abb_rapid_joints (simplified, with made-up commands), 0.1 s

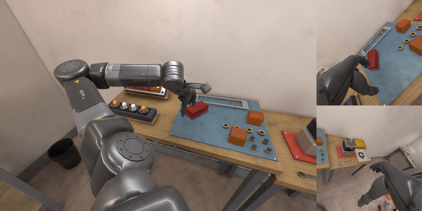R joints 122 26 -71 102 -95 107 -106, 432 -57 337, 0 0 -100, 100 0 0, 96, tips 15 -12 123, 21 106 124, 4 106 125, -13 107 122, -28 104 102. L joints 64 112 -54 134 69 -70 67, 324 468 116, 0 0 -100, -83 -56 0, 73, tips 15 -4 125, 24 -91 125, 6 -92 125, -10 -40 66, -21 -39 60. Torso joints 247. Base. Head 69 36. Camera 63 84 485, 25 76 -61, 93 -36 -7
T_ROB_R: MoveAbsJ [122.1,25.6,-70.6,101.9,-95.5,106.8,-106.0], v10, fine, tool0;
T_ROB_R: g_MoveTo 96.0;
T_ROB_R: Set_thumb [14.9,-12.0,123.1];
T_ROB_R: Set_index [21.1,105.6,124.2];
T_ROB_R: Set_middle [4.0,106.3,125.3];
T_ROB_R: Set_ring [-12.5,106.7,121.6];
T_ROB_R: Set_little [-28.1,104.3,102.2];
T_ROB_L: MoveAbsJ [63.9,111.5,-54.4,134.3,68.7,-70.3,66.9], v10, fine, tool0;
T_ROB_L: g_MoveTo 72.7;
T_ROB_L: Set_thumb [15.3,-3.9,125.1];
T_ROB_L: Set_index [23.8,-91.1,125.4];
T_ROB_L: Set_middle [6.5,-92.0,125.2];
T_ROB_L: Set_ring [-10.0,-40.3,65.9];
T_ROB_L: Set_little [-21.4,-39.2,59.7];
Set_torso [247.2];
Set_base [0.0,0.0,0.0];
Set_head [68.8,35.6];

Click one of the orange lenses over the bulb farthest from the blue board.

T_ROB_L: MoveAbsJ [61.2,97.2,-48.0,133.7,63.4,-83.3,74.8], v600, fine, tool0;
T_ROB_L: g_MoveTo 72.0;
T_ROB_L: Set_thumb [15.4,-1.9,125.0];
T_ROB_L: Set_index [23.8,-89.3,125.3];
T_ROB_L: Set_middle [6.5,-90.0,125.2];
T_ROB_L: Set_ring [-10.0,-40.3,65.4];
T_ROB_L: Set_little [-20.8,-38.6,60.0];
Set_base [-0.1,0.0,0.0];
